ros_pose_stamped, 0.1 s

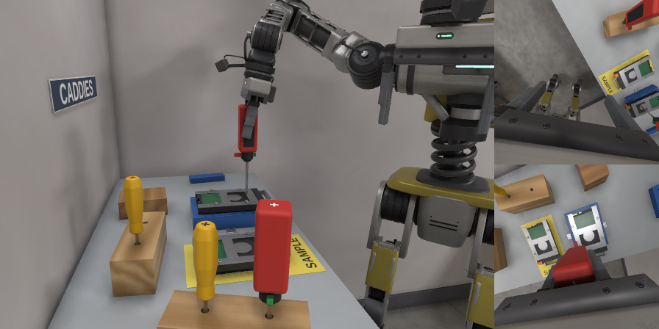R 284 -429 241, 13 -15 -98, -77 -64 0, 42. L 401 -52 316, 0 0 -100, 0 -100 0, 110. Base. Camera 914 -29 376, -81 -51 -28, -54 84 2
right_pose: {position: {x: 0.2844, y: -0.4292, z: 0.2405}, orientation: {x: 0.901, y: -0.423, z: 0.091, w: 0.043}}
right_gripper: {position: 0.0419}
left_pose: {position: {x: 0.4006, y: -0.0521, z: 0.3161}, orientation: {x: 1.000, y: 0.001, z: 0.001, w: 0.000}}
left_gripper: {position: 0.1100}
base: {forward: 0.0000, left: 0.0000, turn_left: 0.000}

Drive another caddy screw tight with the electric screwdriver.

right_pose: {position: {x: 0.2845, y: -0.4283, z: 0.2398}, orientation: {x: 0.901, y: -0.422, z: 0.092, w: 0.042}}
right_gripper: {position: 0.0013}
left_pose: {position: {x: 0.4003, y: -0.0519, z: 0.3161}, orientation: {x: 1.000, y: 0.001, z: 0.001, w: 0.000}}
base: {forward: 0.0000, left: 0.0001, turn_left: 0.000}
